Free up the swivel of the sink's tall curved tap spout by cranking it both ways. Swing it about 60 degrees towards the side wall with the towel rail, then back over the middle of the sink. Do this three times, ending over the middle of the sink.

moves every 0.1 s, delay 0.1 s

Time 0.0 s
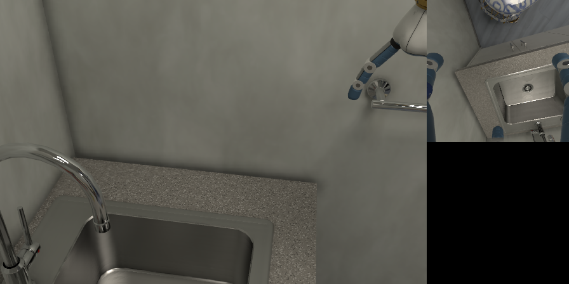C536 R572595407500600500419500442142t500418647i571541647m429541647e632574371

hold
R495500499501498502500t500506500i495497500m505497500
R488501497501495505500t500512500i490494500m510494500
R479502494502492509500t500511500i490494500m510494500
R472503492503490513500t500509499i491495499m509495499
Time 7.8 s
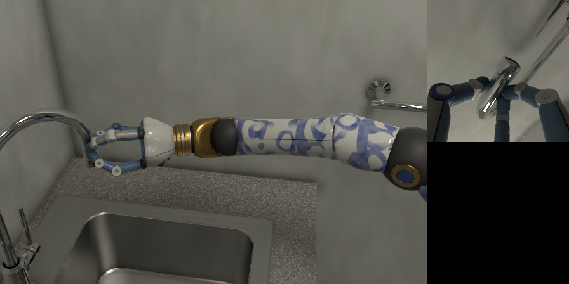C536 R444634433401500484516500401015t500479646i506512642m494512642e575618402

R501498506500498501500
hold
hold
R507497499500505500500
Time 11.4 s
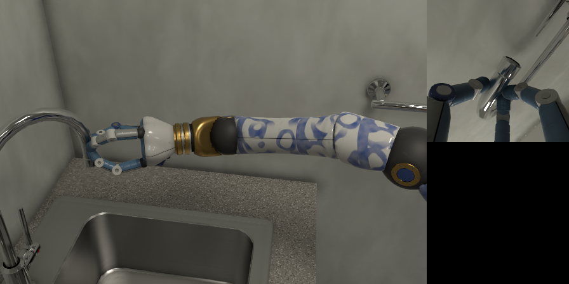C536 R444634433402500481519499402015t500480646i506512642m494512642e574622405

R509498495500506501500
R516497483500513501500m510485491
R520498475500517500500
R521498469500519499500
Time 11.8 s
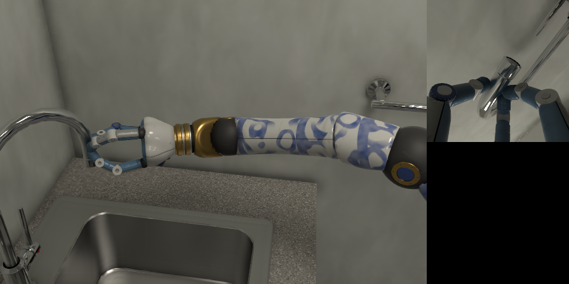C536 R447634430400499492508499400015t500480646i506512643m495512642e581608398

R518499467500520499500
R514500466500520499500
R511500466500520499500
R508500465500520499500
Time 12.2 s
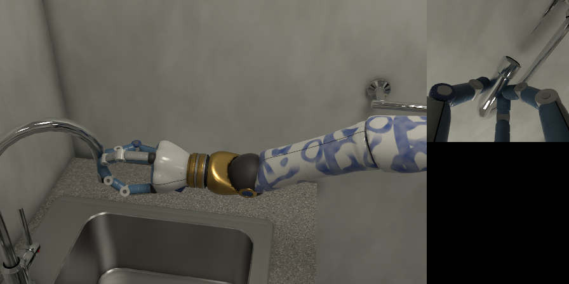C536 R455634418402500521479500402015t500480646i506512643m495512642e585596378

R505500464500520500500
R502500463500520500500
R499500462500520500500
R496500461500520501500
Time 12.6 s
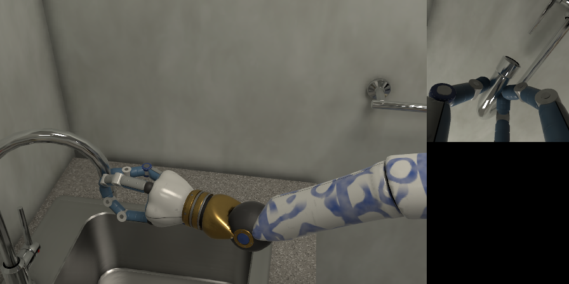C536 R458634405412500548452500412015t500480646i506512642m495512642e583597356

R494500463500520501500
R493500469500517500500
R493501478500512500500
R496501495500503501500
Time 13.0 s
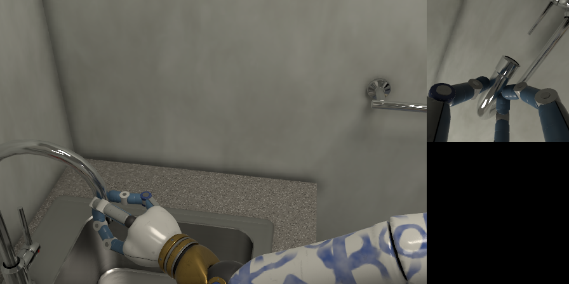C536 R458634393427501569431500427014t500479647i506511642m495511642e579605345

R498500510500494501500
R500500524501486501500
R500500532501481500500
R499500536500480500500
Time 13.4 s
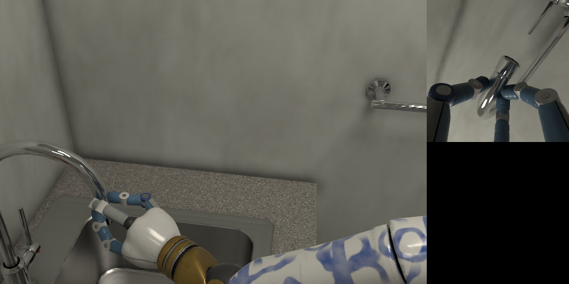C536 R459633398421499561439500421014t500479647i506511642m495511642e582600350

R497500537500480500500
R494500536500479500500
R492500535500479500500
R490500535500479500500
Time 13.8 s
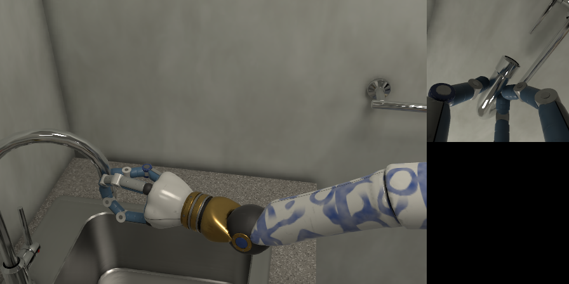C536 R458634410408500539461500408014t500479647i506511642m495511642e583596363

R488499534500479500500
R486499534500479500500
R485498533501479500500
R483498532501479501500
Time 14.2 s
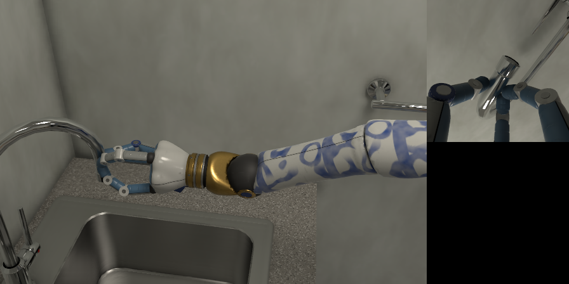C536 R453634423401500511489500401014t500479647i506511642m495511642e582600386

R482498531500480501500
R485498525500483501500
R491498517500488500500
R500498505500498500500
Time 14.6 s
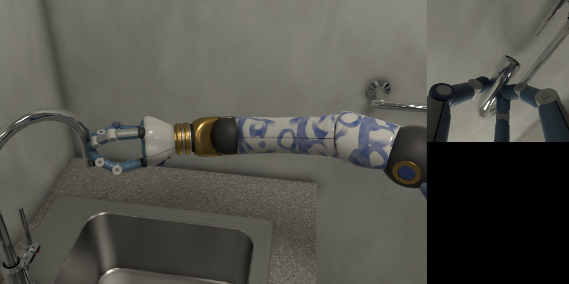C536 R445634433401500483517500401014t500479647i506511642m495511642e576618404

R509498495500506501500
R516498482500513501500
R519499474500517500500i488487490
R516502464500519499500t500507497i493496496m506496497
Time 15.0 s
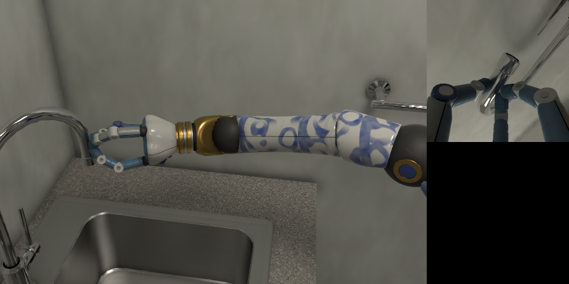C536 R449633431400499492508499400000t500492641i506503640m495503640e581607399

R514503465500520499500t500507498i492496496m507496496
R513503468500519499500t500492505i508505506m492505506
R508502479500513499500t500496502i502502503m497502503
Rt500494503i506504505m493504505
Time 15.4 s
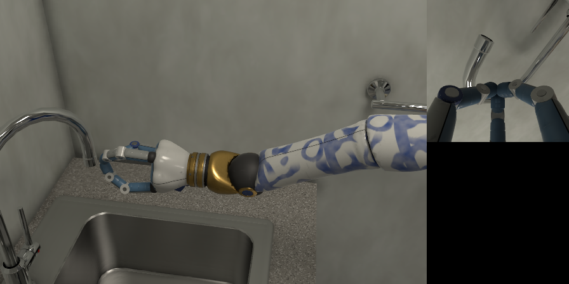C536 R455634418402500519481500402004t500489644i509505643m492505643e585597382

hold
Ri503502502
hold
R501500501t500496500i504502500m496502500
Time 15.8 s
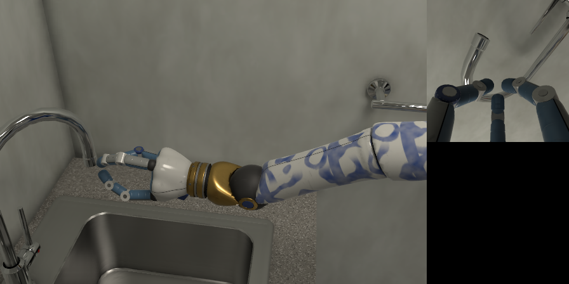C536 R455634418402500522478500402014t500485646i513507647m487507646e584597381

R501500503500498500500t500490500i509505500m492505500
R502499506500496500500t500486500i513507500m488507500
R502499511500494500500t500484500i515509500m485509500
R503500514500491500500t500486500i513508500m486508500
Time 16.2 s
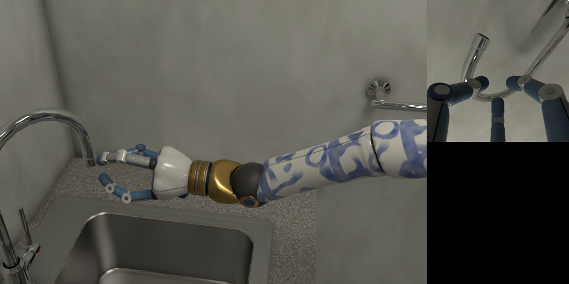C536 R455634419402500519481500402031t500475646i520511647m480512646e585597383

R502500517500489500500t500491500
R502500519500488500500
R499499520500487500500i502501500
R497500519500487500500
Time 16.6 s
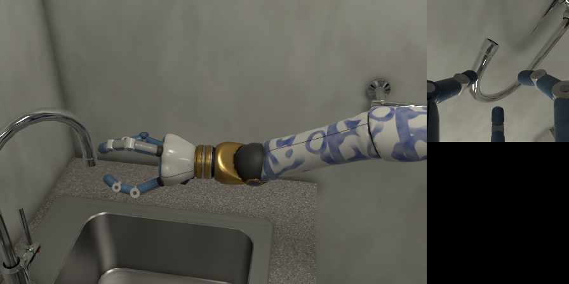C536 R456634425400500505495500400060t500462646i533519647m467519646e586599393

R493500517501488501500
R490500514501490501500
R488501509500493500500
R487500504500495500500
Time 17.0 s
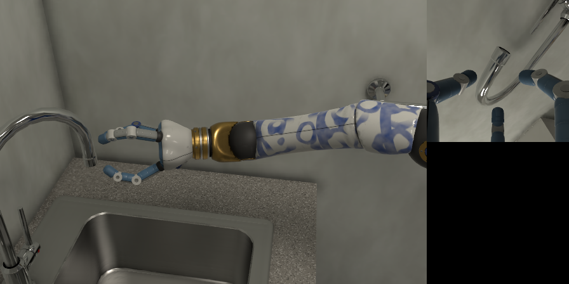C536 R453634431401500488512500401062t500461646i534519647m466519646e583608403

R486499501500497500500
R487500500
R490500499
R493499499
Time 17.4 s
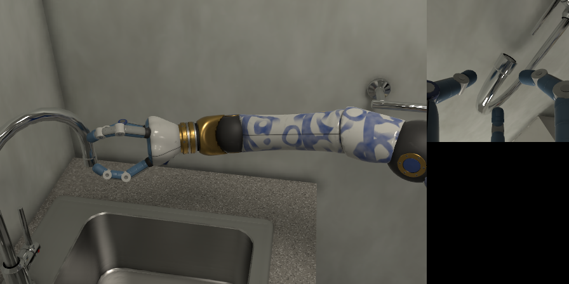C536 R447634432401500483517500401062t500461646i534519647m466519646e578616405

hold
hold
hold
R500500500
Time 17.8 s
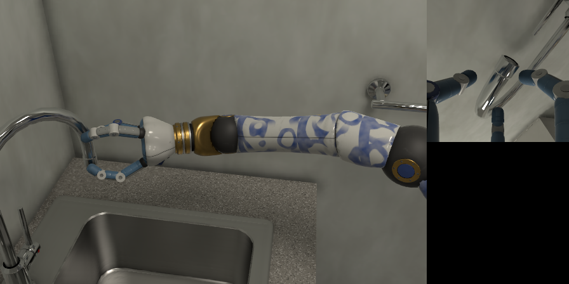C536 R445634432401500483517500401062t500461646i534519647m466519646e577617405

Rt500501500i499499500m501500500
Rt500506500i494497500m506497500
R499500500500499500500t500512500i489494500m510494500
R498500500t500512500i489494500m510494500
R498500500t500512500i489494500m510494500
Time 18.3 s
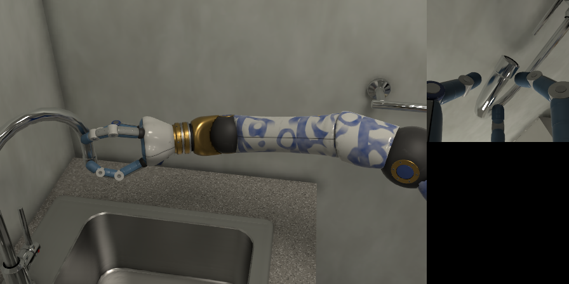C536 R445635432402500482518500402041t500472647i525514647m474515647e577618405

R498500500t500512500i489494500m510494500
Rt500506500i498499500m506496500
R499500499500499500500t500507496i492494495m508494495
R499500499t500514492i483489489m516489490
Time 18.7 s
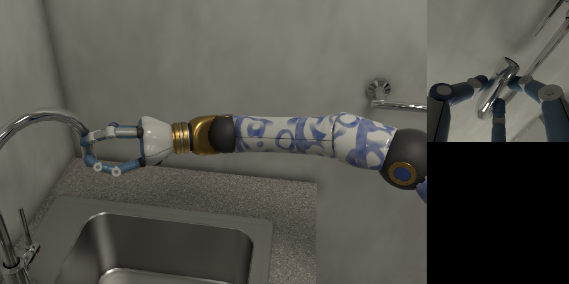C536 R444635432402500482518500402028t500477648i518512647m482512647e576619405

Rt500519490i479486486m520487486
Rt500518491i484488489m515488490
Rt500521491i488488492m511489493
hold
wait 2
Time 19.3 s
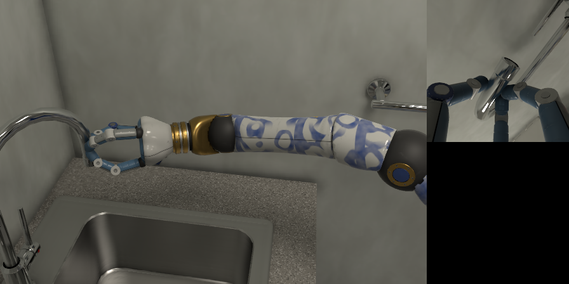C536 R444635432402500481519500402015t500477647i506510642m493510641e576619405

R503499494500504501500
R508499488500508501500
R514498480500513500500
R516499474499516499500
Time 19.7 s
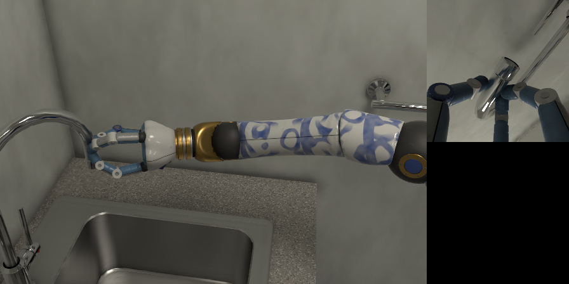C536 R447634428400499493507500400015t500477647i506510642m494510641e581610401

R516499469500518499500
R514500468500518499500
R512500468500519499500
R510500468500519499500
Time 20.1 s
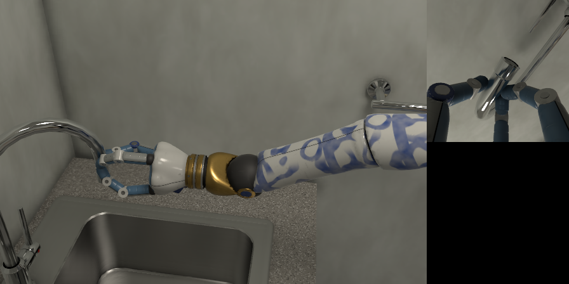C536 R454634418402499519481500402015t500478647i506510642m494510642e585597384

R508499467500519500500
R505499467500519500500
R503499467499520500500
R501499466499520500500
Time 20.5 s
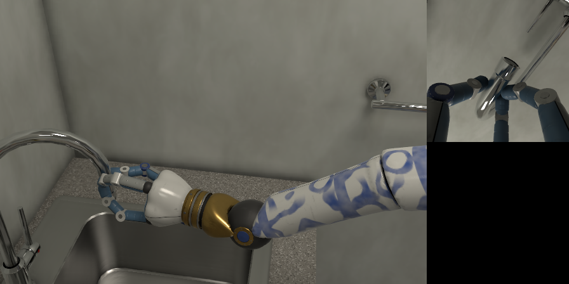C536 R457634407409500542458500409015t500478647i506510642m494510642e584595368

R499499466500520500500
R497499468500519500500
R497499474500516500500
R497499481500512500500
